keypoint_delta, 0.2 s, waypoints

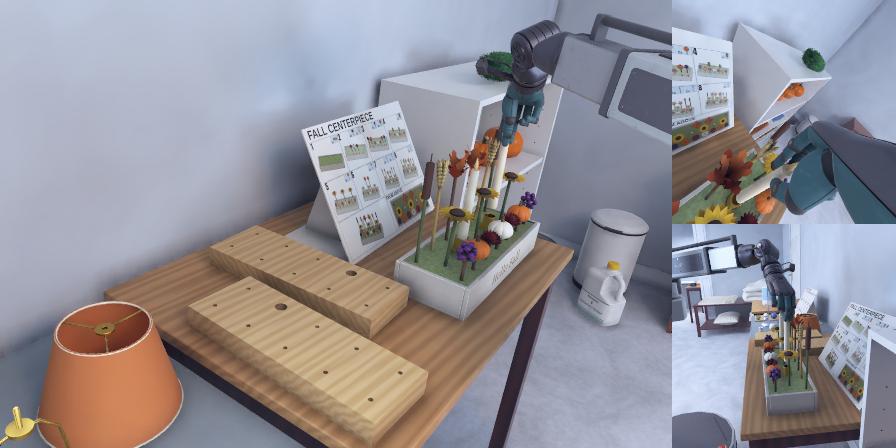R 383 302 1130, 0 100 0, 33 0 94, 11, tips 15 34 122, 24 62 122, 6 58 123, -8 31 74, -17 31 66. Base. Camera 579, 4 42 90, 100 -9 0

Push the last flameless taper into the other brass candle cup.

R500505501501499504498499496t500502499i500500500m500498499r500500499l501500501 B500500500
